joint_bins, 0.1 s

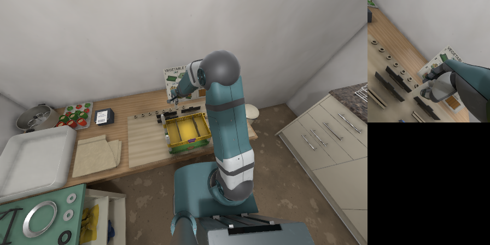R joints -17 34 110 -1 0, 605 187 227, 0 0 -100, 96 30 1, 14, tips 15 32 124, 24 61 126, 6 62 125. Torso joints 778. Base. Head -4 58. Camera 9 169 895, 53 -3 -84, -6 -100 0

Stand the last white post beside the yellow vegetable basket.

134 118 138 128 128 0 128 128 128 128 128 128 128 128 128 128 128 128 128 128 128
